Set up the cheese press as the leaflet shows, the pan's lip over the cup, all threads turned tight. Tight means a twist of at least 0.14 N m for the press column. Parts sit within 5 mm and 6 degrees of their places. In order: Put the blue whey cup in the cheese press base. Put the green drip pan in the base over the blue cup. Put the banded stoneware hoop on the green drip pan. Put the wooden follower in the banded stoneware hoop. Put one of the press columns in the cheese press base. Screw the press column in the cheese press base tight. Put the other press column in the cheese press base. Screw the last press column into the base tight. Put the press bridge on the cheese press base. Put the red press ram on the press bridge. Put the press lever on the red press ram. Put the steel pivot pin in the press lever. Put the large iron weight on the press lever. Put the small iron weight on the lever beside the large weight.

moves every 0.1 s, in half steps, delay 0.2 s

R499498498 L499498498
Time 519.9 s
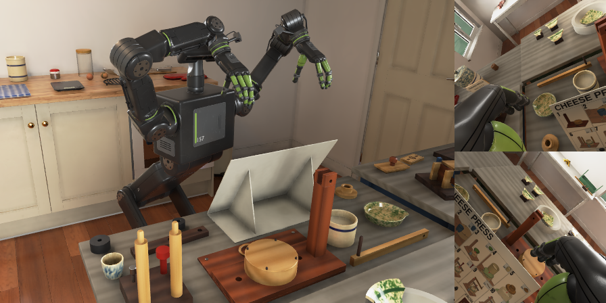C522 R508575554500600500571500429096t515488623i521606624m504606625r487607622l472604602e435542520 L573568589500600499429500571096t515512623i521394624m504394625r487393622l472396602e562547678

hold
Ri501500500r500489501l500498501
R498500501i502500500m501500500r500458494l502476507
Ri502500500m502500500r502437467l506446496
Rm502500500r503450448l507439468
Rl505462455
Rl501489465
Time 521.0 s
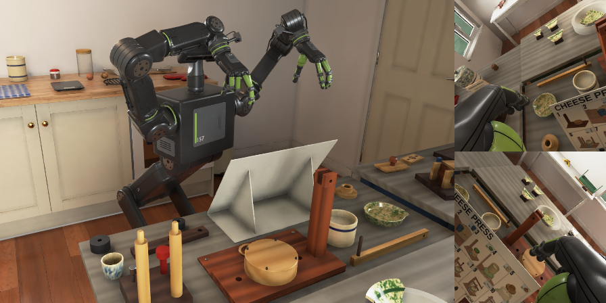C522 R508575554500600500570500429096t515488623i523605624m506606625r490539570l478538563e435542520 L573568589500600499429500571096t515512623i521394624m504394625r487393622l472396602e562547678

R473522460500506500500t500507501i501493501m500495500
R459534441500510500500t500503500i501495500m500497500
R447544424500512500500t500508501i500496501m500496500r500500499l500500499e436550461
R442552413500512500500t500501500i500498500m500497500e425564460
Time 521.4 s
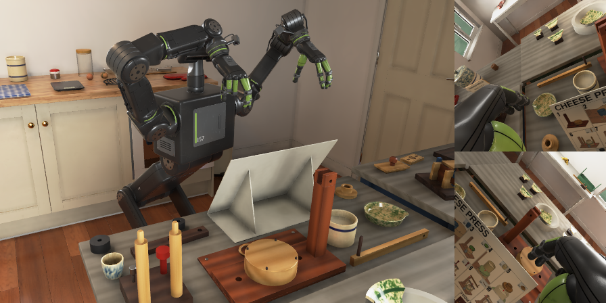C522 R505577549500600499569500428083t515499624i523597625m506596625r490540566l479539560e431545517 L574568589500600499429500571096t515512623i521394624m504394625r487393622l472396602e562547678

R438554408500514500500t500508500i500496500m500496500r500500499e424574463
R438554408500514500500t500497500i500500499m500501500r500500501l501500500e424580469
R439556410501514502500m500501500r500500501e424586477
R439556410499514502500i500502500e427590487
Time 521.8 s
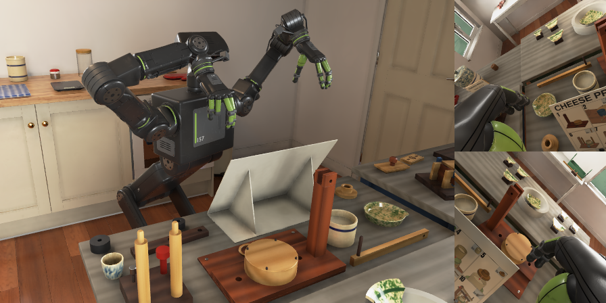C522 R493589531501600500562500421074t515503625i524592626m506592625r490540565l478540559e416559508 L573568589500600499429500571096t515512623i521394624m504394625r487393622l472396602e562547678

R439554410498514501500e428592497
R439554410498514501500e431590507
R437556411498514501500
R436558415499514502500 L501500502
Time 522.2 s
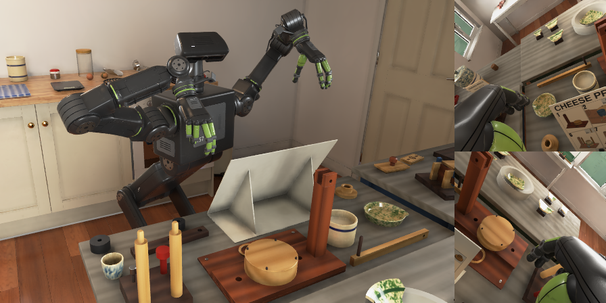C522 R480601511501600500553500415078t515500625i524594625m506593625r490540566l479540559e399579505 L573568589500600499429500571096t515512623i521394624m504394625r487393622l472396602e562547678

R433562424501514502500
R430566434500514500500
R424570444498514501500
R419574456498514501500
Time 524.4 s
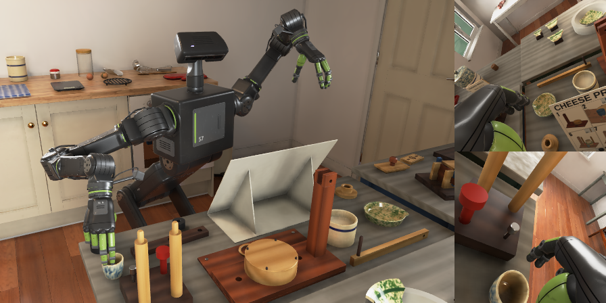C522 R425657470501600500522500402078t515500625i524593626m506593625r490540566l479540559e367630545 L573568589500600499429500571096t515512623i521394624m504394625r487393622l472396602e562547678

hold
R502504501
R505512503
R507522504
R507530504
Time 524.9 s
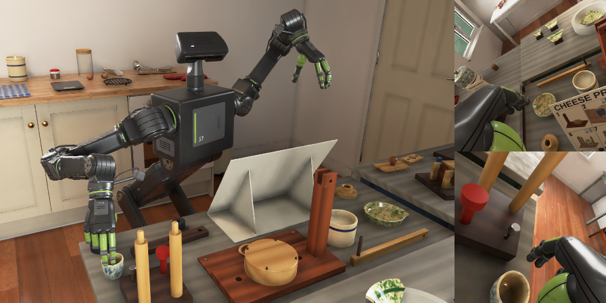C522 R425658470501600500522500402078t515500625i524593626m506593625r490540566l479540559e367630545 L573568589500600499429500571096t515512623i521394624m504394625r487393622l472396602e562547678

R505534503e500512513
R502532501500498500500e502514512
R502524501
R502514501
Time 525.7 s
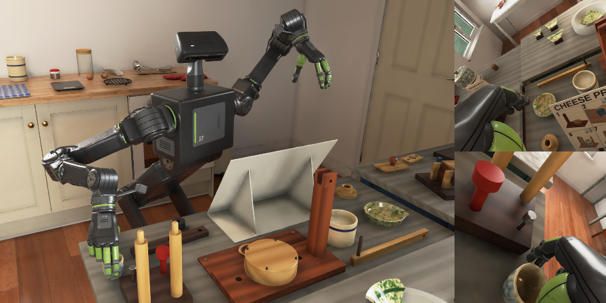C522 R426668471501600500523500403078t515500625i524593626m506593625r490540566l479540559e367632548 L573568589500600499429500571096t515512623i521394624m504394625r487393622l472396602e562546678

R502498501t500503500i500496500m500495500
hold
Ri500496500m500495500
Rt500502500i500496500m500495500
Rt500502500i500496500m500495500
Ri500496500m500495500
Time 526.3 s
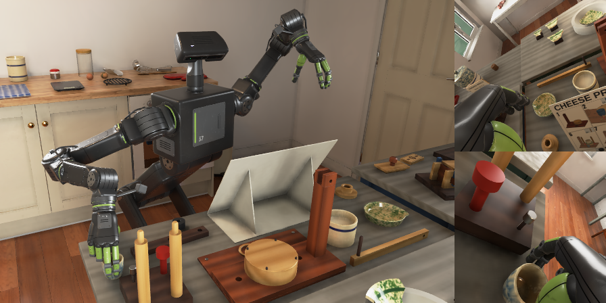C522 R426668471501600500523500403071t515503625i524590626m506588625r490540566l479540559e367632548 L573568589500600499429500571096t515512623i521394624m504394625r487393622l472396602e562546678

Rt500502500i500496500m500495500
Rt500502500i500495500m500495500
Rt500502500i500495500m500495500
Rt500502500i500495500m500495500
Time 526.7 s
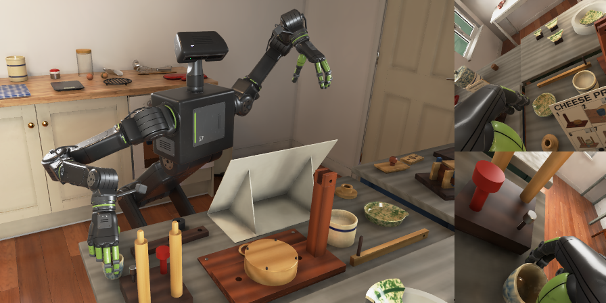C522 R426668471501600500523500403063t515505625i524584626m506582625r490540566l479540559e367632548 L573568589500600499429500571096t515512623i521394624m504394625r487393622l472396602e562546678

Rt500503500i500495500m500495500
Ri500495500m500495500
Rt500503500i500495500m500498500
Rt500498500i500494500m500500499
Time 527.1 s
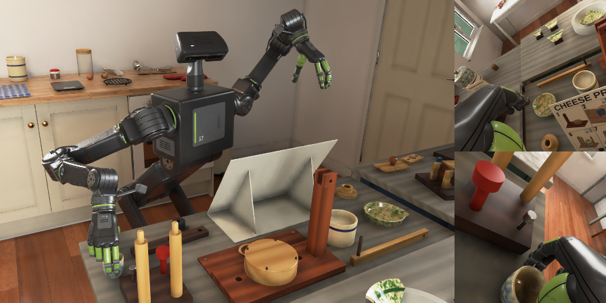C522 R426668471501600500523500403055t515507625i524578626m506577626r490540566l479540559e367632548 L573568589500600499429500571096t515512623i521394624m504394625r487393622l472396602e562546678

Rt500500499i500499500m500498500
Rt500509499i499497499m500495498r500500498l500500499
Rt501519499i499494499m500492498r500500497l500500497
Rt501522498i499491498m500490497
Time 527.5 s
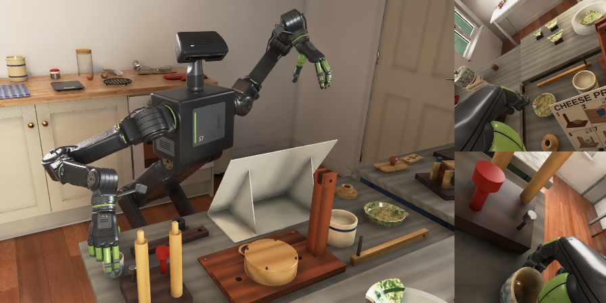C522 R426668471501600500523500403054t515506625i524574626m506575625r490540566l479540559e367632548 L573568589500600499429500571096t515512623i521394624m504394625r487393622l472396602e562546678

R504494499r500500497l500500497
R506488500t501522498i499488498m500487497r500500497
R517478501500494500500r500500497l501501498
R535466500500486500500i499489498m500488497r500500497l501501498
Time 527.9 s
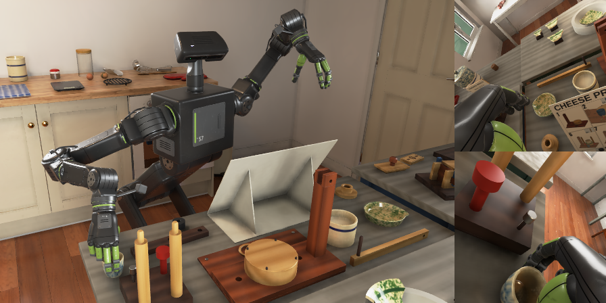C522 R426668471501600500523500403050t515509624i524574625m506574625r490540563l479540556e367632548 L573568589500600499429500571096t515512623i521394624m504394625r487393622l472396602e562546678

R559454501500478500500e509482455
R580444501500470500500r500501497l500500498e515476439
R590442502500464500500e522462428
R595444502500462500500t501523497l500500498e524452428
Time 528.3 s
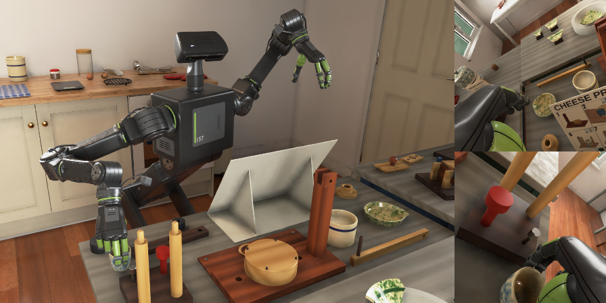C522 R433661471501600500532500405050t515508625i524573625m506573625r491540560l479541554e368629542 L573568589500600499429501571096t515512623i521394624m504394625r487393622l472396602e562547678

R587466503500460500500r499501498l500501499e522456441
R568498502500460500500e517460459
R545532503500462500500e508466479
R531566505502464499500r500502499l500501499e498476494
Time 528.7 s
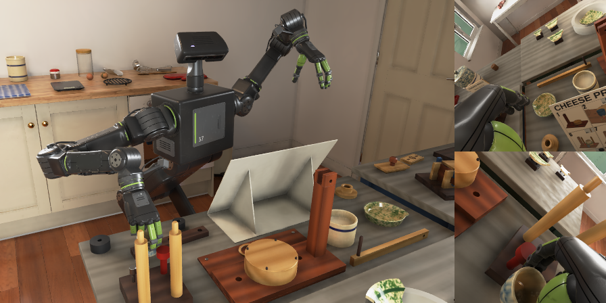C522 R452650472500600500558500418050t515508624i524573625m506573625r490541557l479541552e373619527 L573568589500600499429500571096t515512623i521394624m504394625r487393622l472396602e562547678

R525586507506470500500e502476493
R510504493501500502500 B500500500
L512504492
R511508495
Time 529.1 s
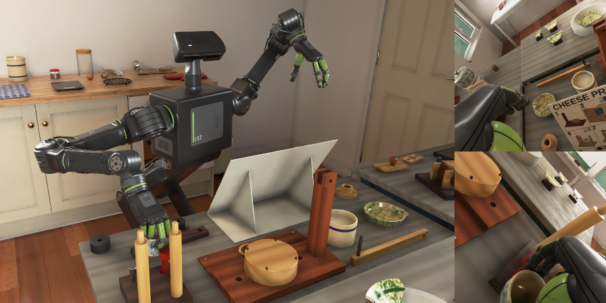C522 R455651471502600494569494428049t520502624i523567624m503564621r490543556l478542551e373616526 L572568589500600499430501571096t515512623i521394624m504394625r487393622l472396602e562547677

hold
hold
R506510498
R506508498
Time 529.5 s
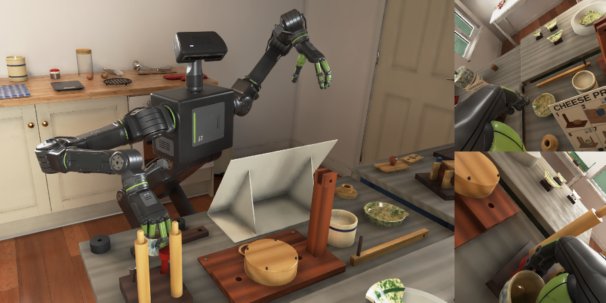C522 R456650471501600493570494428049t519502624i524567624m504565622r490543556l478542551e373616525 L573568589500600499430501571096t515512623i521394624m504394625r487393622l472396602e562547677

R504506499
R502506499
R502506499
R502504499
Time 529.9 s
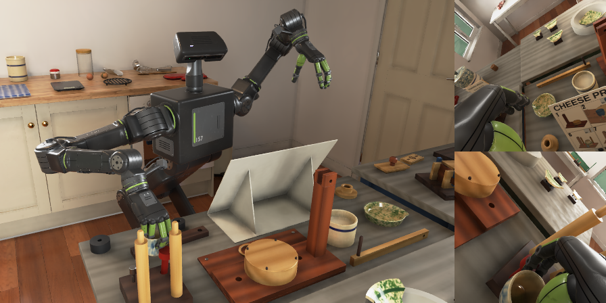C522 R455650471501600494570495429049t519502624i524567624m504566622r490543556l478542551e373616526 L573568589500600499430501571096t515512623i521394624m504394625r487393622l472396602e562547677

R501504502
R500504500t499527498i499494498
R498504501
R496502501
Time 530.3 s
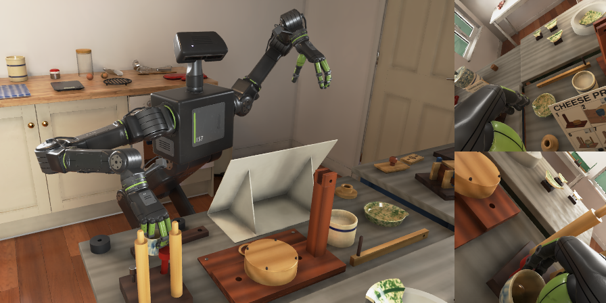C522 R455649471502600494570495429050t518504624i524569625m505568623r490543556l478542551e372616526 L573568589500600499430500571096t515512623i521394624m504394625r487393622l472396602e562547677

R498500501 L502498499
R500494500t500524498i498491498m500492498e501492502 L502490499e500490500
R500480500t501523498m500490497e500478500 L502476499e500476500
R501464498e500466500 L504466501e500464500
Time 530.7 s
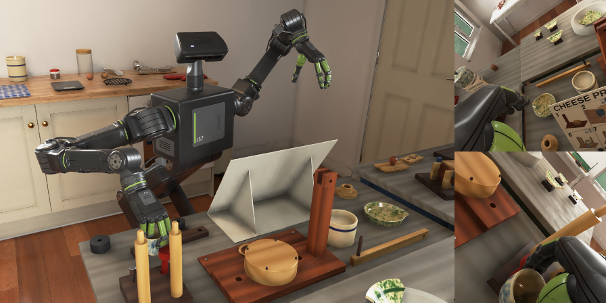C522 R455649471501600494570495429050t518505624i524570625m506570624r490543556l478542551e372616527 L572568589500600499430500571096t515512623i521394624m504394625r487393622l472396602e562547678

R500454500e500460500 L502456501e500458500
R501446502e500456500 L502446501e497454497
R501450502e500458500 L502452501e498456499
R502458501t501523498m500488496e500458500 L502460501e500460500
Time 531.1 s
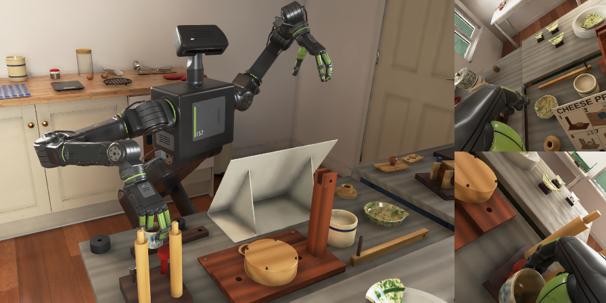C522 R455641471501600495570495429050t518506624i524570625m505570625r490543556l478542551e372607526 L573559588500600499430500571096t515512623i521394624m504394625r487393622l472396602e561537677

R502460499e500460500 L502462501e500460500
R502458499e500460500 L502460501e500460500
R501456502e500460500 L502458501e500460500
R501460502e498460501 L502462501e500460500
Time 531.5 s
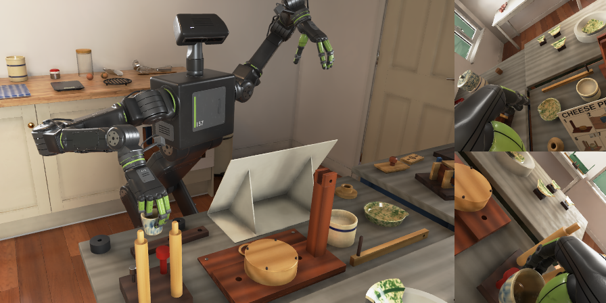C522 R455631471501600495570495429050t519506624i524570625m505570624r490543556l478542551e372598526 L573549588500600499430500571096t515512623i521394624m504394625r487393622l472396602e561528677

R501460502e500460500 L501462502e500460500
R502460501e500460500 L501460502e502460499
R502458501e500458500 L502460501e502460499
R501456502e500458500 L502458501e500460500
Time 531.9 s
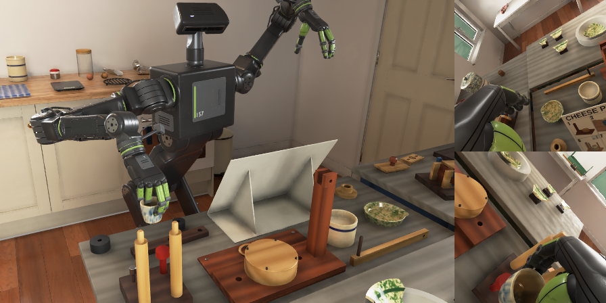C522 R455623471501600495570496429050t519506624i524570625m505570624r490543556l478542551e372589526 L572541588500600499430500571096t515512623i521394624m504394625r487393622l472396602e561519677

R501456502e500460500 L503458503e500460500
R501458502e500460500 L501460504e501460502
R501466502e499460502 L501468502e503462503
R501476502e499468502 L501478502e503470503
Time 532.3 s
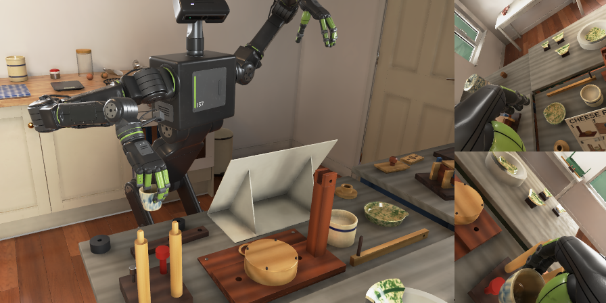C522 R455613471501600495570496429050t519506624i524570625m505570624r490543556l478542551e372580526 L573532588500600500430500571096t515512623i521394624m504394625r487393622l472396602e561510677

hold
hold
R501496502
Rt501523498m500488495
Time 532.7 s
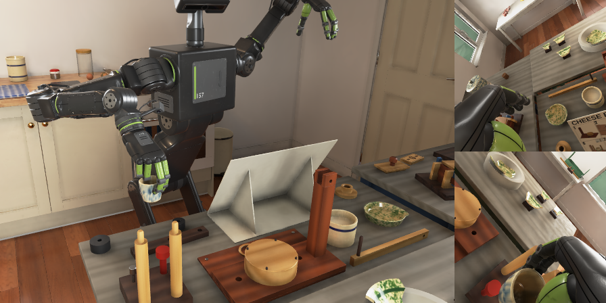C522 R455610471501600495570496429050t519506624i524570625m505570624r490543556l478542551e372576527 L573528588500600500430500571096t515512623i521394624m504394625r487393622l472396602e562506678

L501496502
hold
B501500499
B504502493
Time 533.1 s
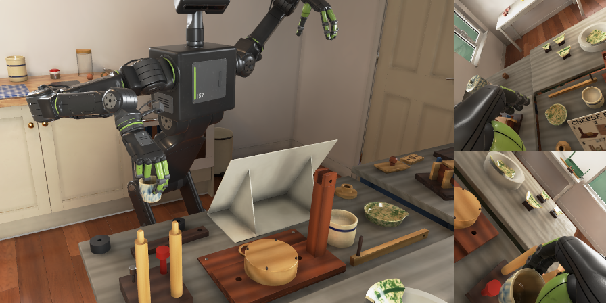C522 R455610471501600495570496429049t520506624i523570625m505569624r490543556l478542551e372576527 L573528588500600499430500571096t515512623i521394624m504394625r487393622l472396602e562506677

B511504481
B520506468
B528509455
B535511445
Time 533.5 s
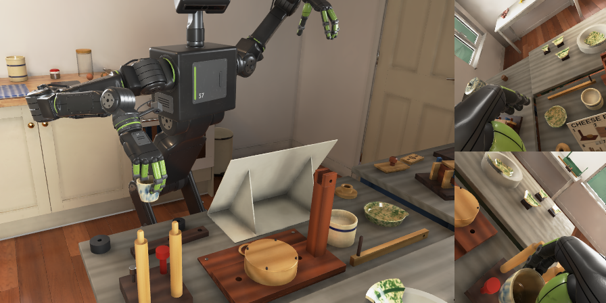C522 R452609471501600495568495427049t520506624i523570625m505569624r490543556l478542551e372576528 L573527585500600499432501573096t515512623i521394624m504394625r487393622l472396602e565506674

B540512437
Rt499524498i499491498 B543512431
B545512427
B546513426
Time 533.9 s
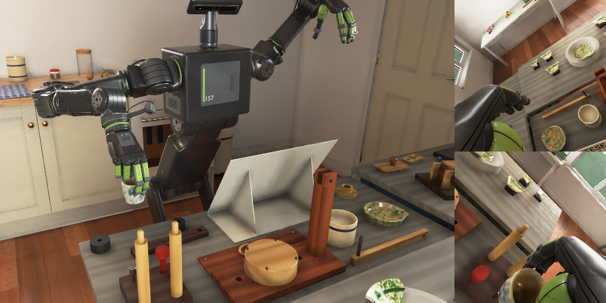C522 R442609467500600495553496416049t520506624i523570625m505569624r490543556l478542551e372576540 L582528556500600499447500584096t515512623i521394624m504394625r487393622l472396602e593506641

L498498501 B545513428
B542512432
B538511438
B532509447
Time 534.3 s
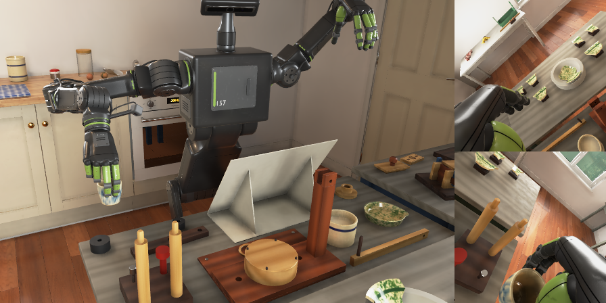C522 R428610466499600495536496407049t520506624i524570625m505569624r490543556l478542551e375576550 L583528525500600500464500593096t515512623i521394624m504394625r487393622l472396602e609506612

B526508458
Rt498524498m501488495 B518506471
B510503484
hold
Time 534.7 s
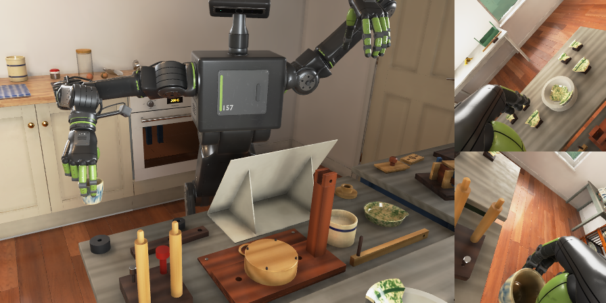C522 R417610466498600495520496402049t520506624i524570625m505569624r490543556l478542551e378576559 L580528499500600500480500598096t515512623i521394624m504394625r487393622l472396602e619506581

hold
hold
hold
hold
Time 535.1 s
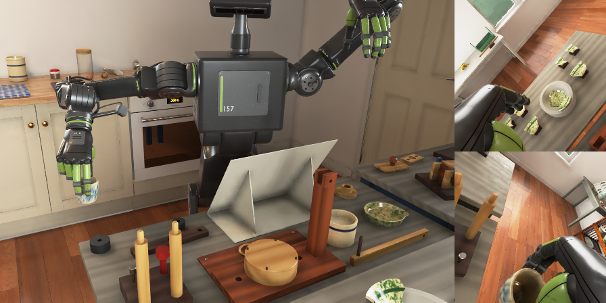C522 R415609467498600495517495402050t519506624i524570625m506569624r490543556l478542551e379576560 L578528496500600500483500599096t515512623i521394624m504394625r487393622l472396602e621506576

hold
hold
hold
hold
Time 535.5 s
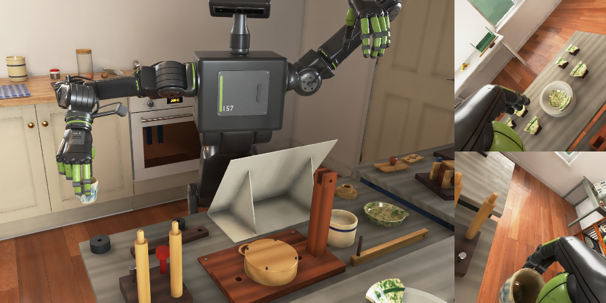C522 R415610467498600495517496402050t519506624i524570625m506569624r490543556l478542551e379576560 L579528496500600500483500599096t515512623i521394624m504394625r487393622l472396602e620506575

R515502500500504500500
R534510496500510500500
R560520492500516500500
R580528488500522500500
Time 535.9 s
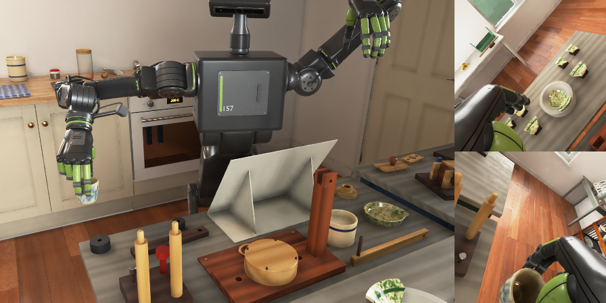C522 R416610467498600495516496401050t519506624i524570625m506569624r490543556l478542551e379576559 L578528496500600500483500599096t515512623i521394624m504394625r487393622l472396602e621506575

R598534485500528500500
R610538483498532501500
R617540485498532499500e549438345
R617540491499532498500e574458339
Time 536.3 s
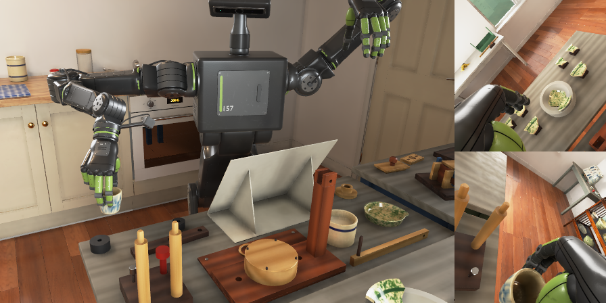C522 R432617464497600497500497400050t519506624i524570625m506569624r490543556l478542551e379566545 L578528496500600500483500599096t515512623i521394624m504394625r487393622l472396602e621506575

R616536504501532498500t500524498
R612532518499534496500
R609530536499534496500
R608526551499532498500e630508393
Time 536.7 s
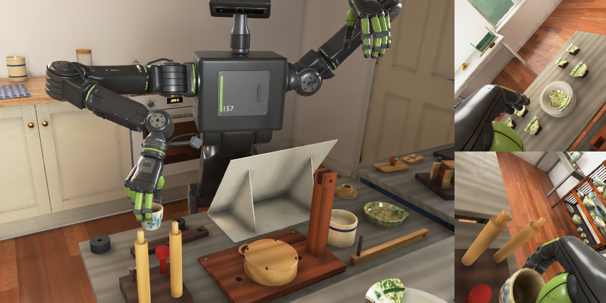C522 R456626463497600498476497403050t519506624i524570625m506569624r490543556l478542551e394556511 L579528495500600500483500599096t515512623i521394624m504394625r487393622l472396602e620506575

R605524558499532498500t501524498e646514409
R605526558499532498500i500492498e645530428
R604528560501532498500e649534448
R604524560501532496500
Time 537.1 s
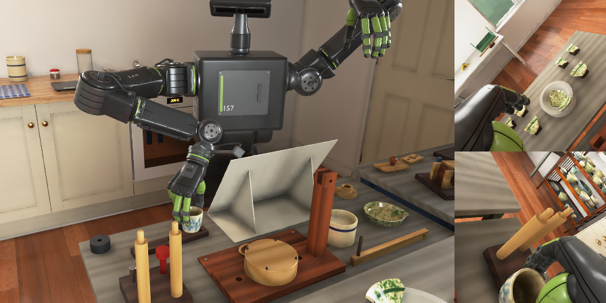C522 R479633473497600498452497412049t519506624i524570625m506569624r490543556l478542551e423558487 L579528495500600500483500599096t515512623i521394624m504394625r487393622l472396602e621506575

R602526561501532496500
R598528560501532498500
R588536555501532498500
R575548546499530498500
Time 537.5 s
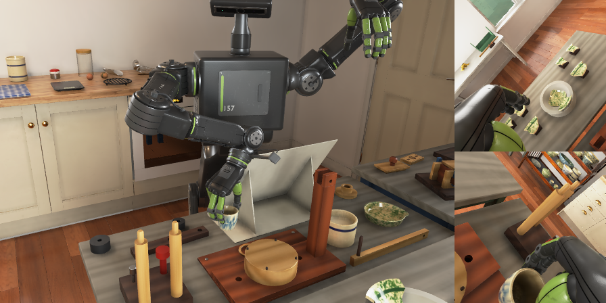C522 R502639485499600499432499427049t520506624i525570625m506569624r490543556l478542551e454568479 L579528495500600500483500599096t515512623i521394624m504394625r487393622l472396602e621506576

R552558532499528498500
R529562520499524498500e532566524
R511552509501518498500e508564520
R499538504501512498500e496544514
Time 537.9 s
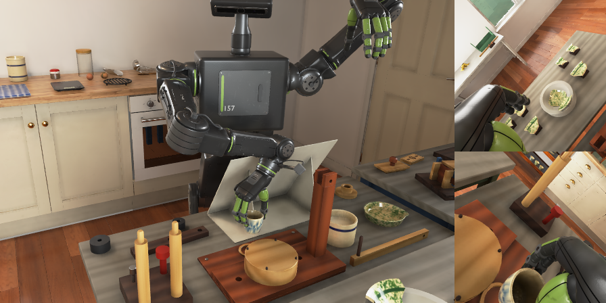C522 R519650495499600500417499445049t520506624i525570625m506569624r490543556l478542551e475581484 L579528496500600500483500599096t515512623i521394624m504394625r487393622l472396602e620506575

R496518501499506498500
hold
hold
hold
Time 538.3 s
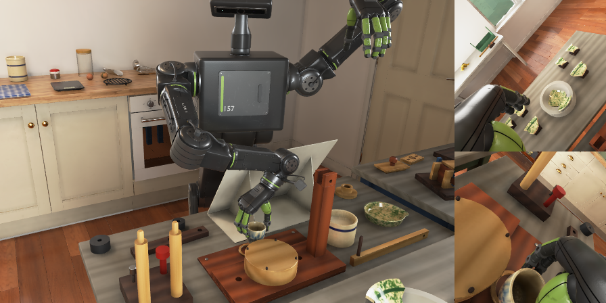C522 R520659496500600500411500454049t520506624i525570625m506569624r490543556l478542551e476591487 L579528496500600500483500599096t515512623i521394624m504394625r487393622l472396602e620506575

hold
hold
R494498502
R493498504
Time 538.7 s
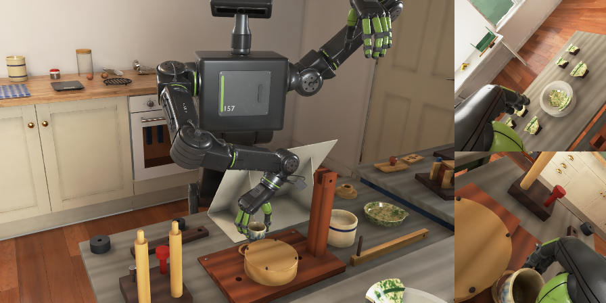C522 R521659496500600500412500453049t520506624i525570625m506569624r490543556l478542551e476591487 L579528496499600500483500599096t515512623i521394624m504394625r487393622l472396602e620506575

hold
Ri498493499
hold
R498498501
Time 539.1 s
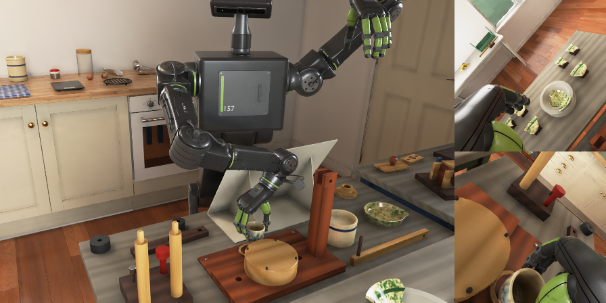C522 R520659496500600500412500453049t520506624i525570625m506569624r490543556l478542551e475591487 L579528496500600500483500599096t515512623i521394624m504394625r487393622l472396602e620506575

R496500499
R493504496501500498500e497494497
R488512493503500497500e489488493
R483518491503500497500e487486491
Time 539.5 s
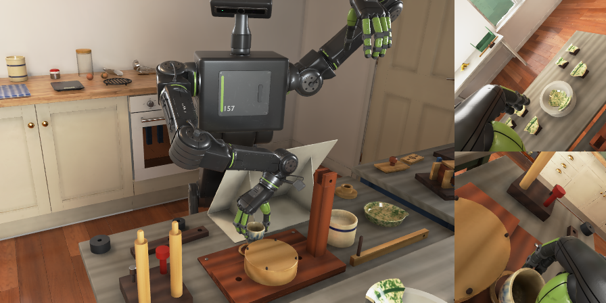C522 R520659496500600500412500453050t520506624i524571625m506569624r490543556l478542551e475591487 L579528496499600500483500599096t515512623i521394624m504394625r487393622l472396602e620506575

R481520491503502497500e486492494
R488516495
R494510500502500499500
hold
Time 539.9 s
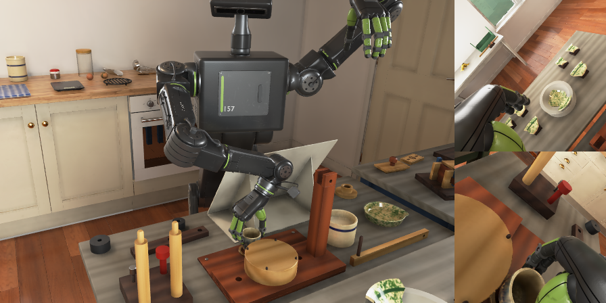C522 R516664494502600503411503454050t520506624i524571625m506569624r490543556l478542551e472589485 L579528496500600500483500599096t515512623i521394624m504394625r487393622l472396602e620506575

hold
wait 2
R498498501
R498500501498500501500t498524498
R499504502496500501500
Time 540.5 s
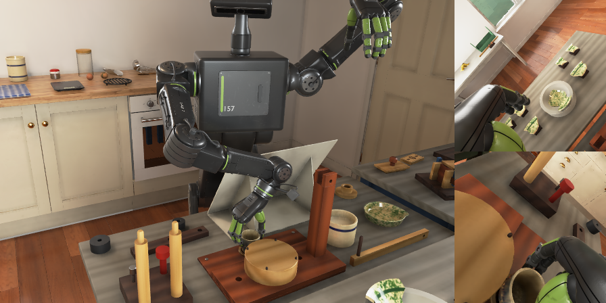C522 R516665494502600504411504454050t520506624i524571625m506569624r490543556l478542551e472590485 L579528496499600500483500599096t515512623i521394624m504394625r487393622l472396602e620506575

R499506502
R499506502
R498506501
R496504501
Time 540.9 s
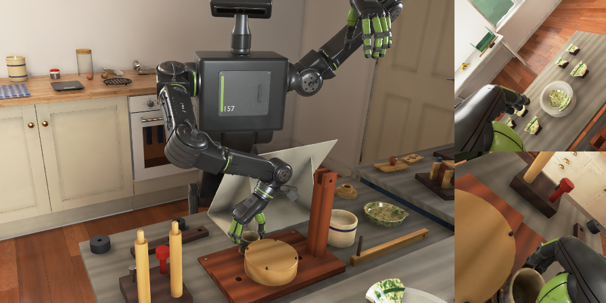C522 R516666494502600502411502454050t519506624i524571625m506570624r490543556l478542551e473591486 L579528496500600500483500599096t515512623i521394624m504394625r487393622l472396602e620506575

R496498501
hold
R498498501
Rt501524498
